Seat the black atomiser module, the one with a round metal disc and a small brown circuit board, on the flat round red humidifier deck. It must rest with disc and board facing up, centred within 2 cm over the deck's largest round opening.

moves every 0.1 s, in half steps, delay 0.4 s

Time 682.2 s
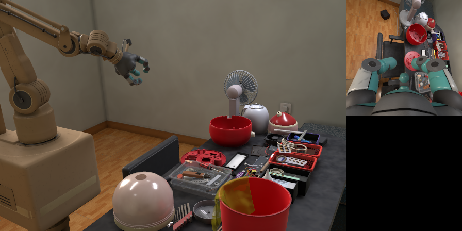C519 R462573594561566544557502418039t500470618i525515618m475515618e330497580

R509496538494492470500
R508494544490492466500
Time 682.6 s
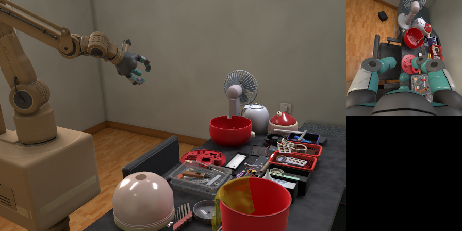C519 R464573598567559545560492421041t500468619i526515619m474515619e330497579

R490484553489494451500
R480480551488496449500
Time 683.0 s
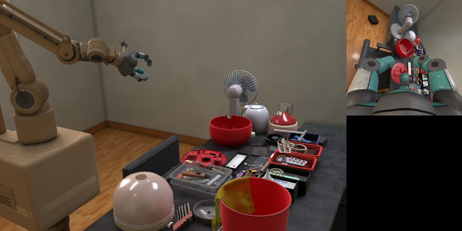C519 R465571609578542546560469426043t500468619i527516620m473516620e331497575

R444472528488508447500
R433472517488512449500
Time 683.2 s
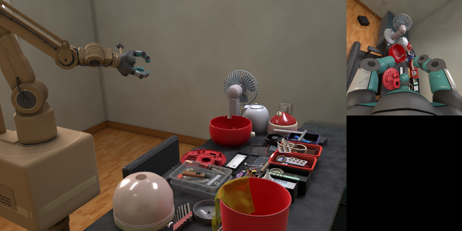C519 R463569615585528545553454429043t500468619i527516620m473516620e331497573

R429470517493512454500
R448460524524508472500
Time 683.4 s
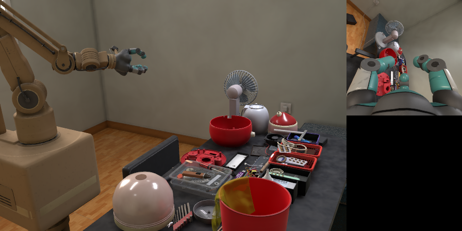C519 R458565619589513543542441431043t500468619i527516620m473516620e331497570

R482456521562502494500
R504460511587498505500
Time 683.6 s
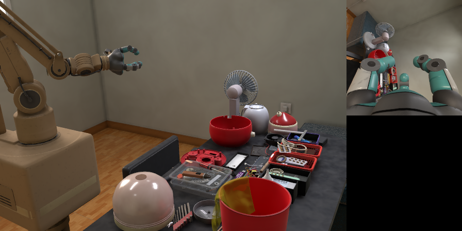C519 R451562621592497539526431432043t500468619i527516620m473516620e332497567

R513462505595494506500
R543466529575484511500
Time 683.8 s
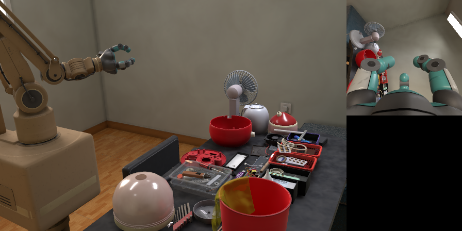C519 R445558623592484535516433427043t500468619i527516620m473516620e335497565

R594484563523476517500
R633514571475476524500
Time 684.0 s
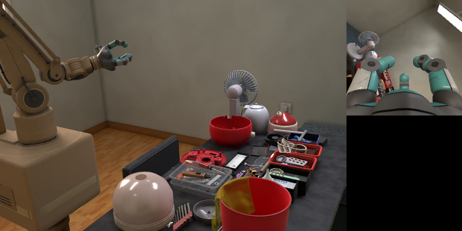C519 R445554624593475529517460410043t500468619i527516620m473516620e339496566

R646540547451480529500
R640556511448484537500
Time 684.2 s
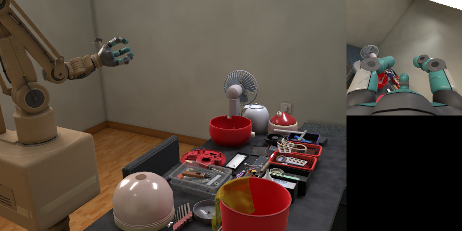C519 R452549628592472527526490404043t500468619i527516620m473516620e344495569

R633568475448490545500
R622574440450496549500
